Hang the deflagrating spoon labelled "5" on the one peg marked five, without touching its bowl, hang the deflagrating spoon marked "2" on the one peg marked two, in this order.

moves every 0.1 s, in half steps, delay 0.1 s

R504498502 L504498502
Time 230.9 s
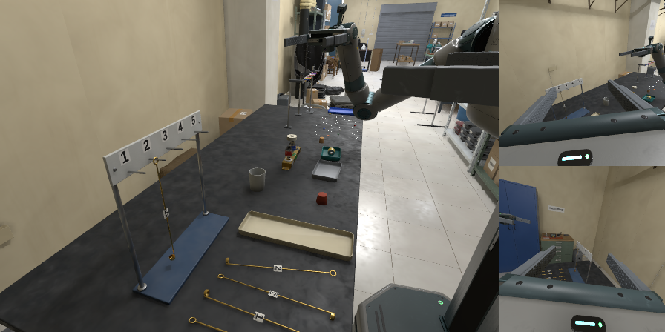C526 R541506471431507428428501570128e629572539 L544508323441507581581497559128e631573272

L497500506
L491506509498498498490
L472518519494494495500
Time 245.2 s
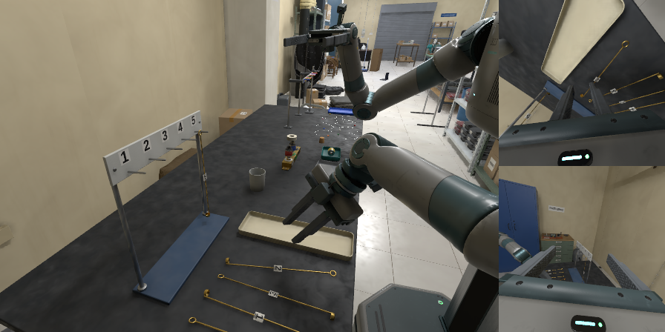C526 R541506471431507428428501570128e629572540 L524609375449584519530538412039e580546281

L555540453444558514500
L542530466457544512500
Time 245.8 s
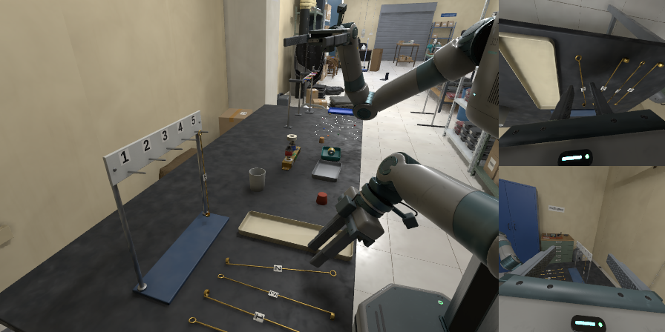C526 R541506471431507428428501570128e629572540 L535617366445583507488501401040e583545278

hold
hold
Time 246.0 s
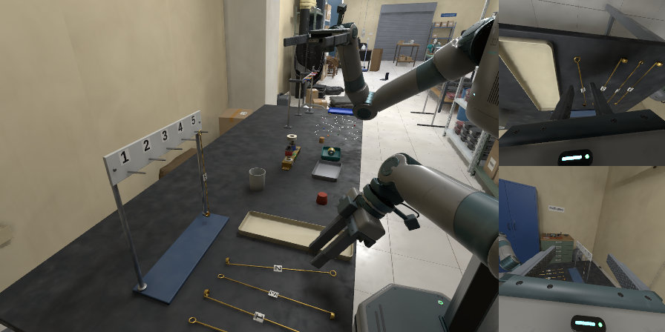C526 R541506471431507428428501570128e629572540 L535618366445583507487500401040e583545278

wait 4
L500498502
hold
hold
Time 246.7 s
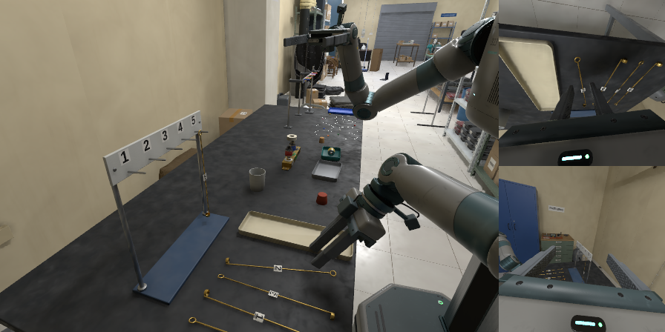C526 R541506471431507428428501570128e629572540 L535618366445583507487500401040e583546278

hold
hold
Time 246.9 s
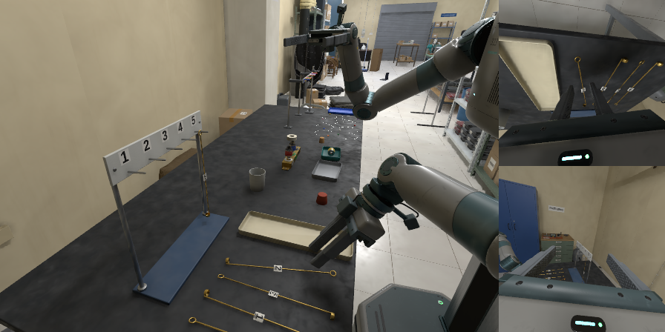C526 R541506471431507428428501570128e629572540 L535618366445583507487500401040e583546279

L500506500500502500496
L496516502500502500487
L488534503
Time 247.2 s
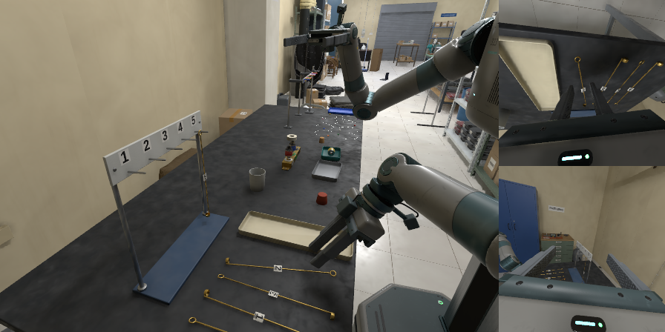C526 R541506471431507428428501570128e629572540 L535618366445583507487500401035e583546279

L483546504500500500497
L481550504
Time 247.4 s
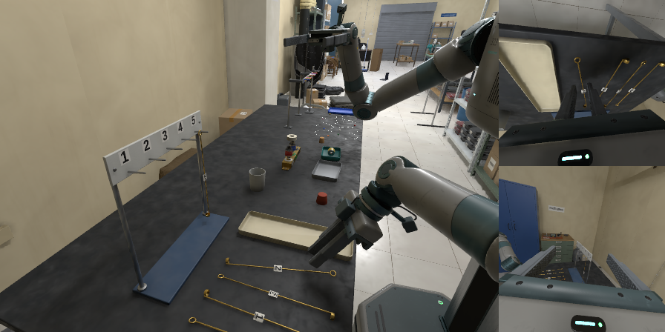C526 R541506471431507428428501570128e629572540 L534620366445583507487500401027e583546279

L485542505
L492530503500502500500
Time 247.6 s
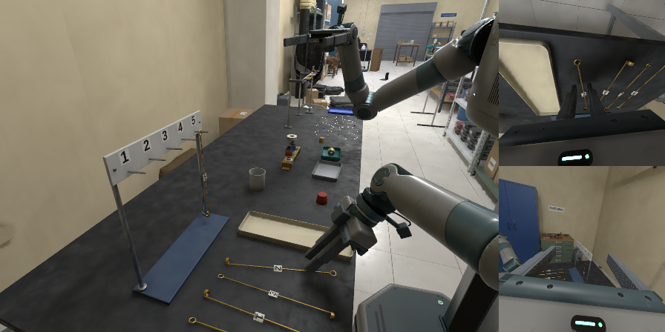C526 R541506471431507428428501570128e629572540 L532624366445583507487500401024e583548280

L498518502
hold
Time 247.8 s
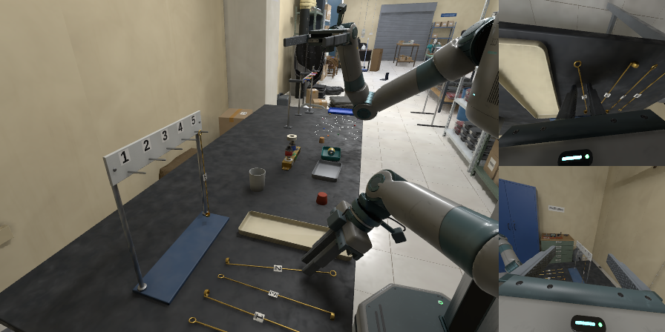C526 R541506471431507428428502570128e629572540 L531627367445583507487500401024e583550281

L502502500
hold
